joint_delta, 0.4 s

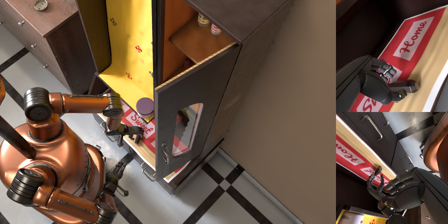R joints 26 100 3 94 101 42 -5, 362 42 513, 52 85 11, -26 29 -92, 13, tips 12 27 104, 18 52 105, 3 52 105, -11 53 103. L joints 16 102 -21 86 0 -57 13, 417 235 396, 15 -11 -98, -93 -36 -10, 37, tips 13 -15 104, 17 -64 105, 4 -64 105, -11 -65 102. Torso joints 6. Camera 537 -463 2425, 3 39 -92, 100 -1 3

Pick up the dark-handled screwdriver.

Rt500500500i500500500m500500500r500500500 L486498444483364533483500t500500500i500500500m500500500r500500500
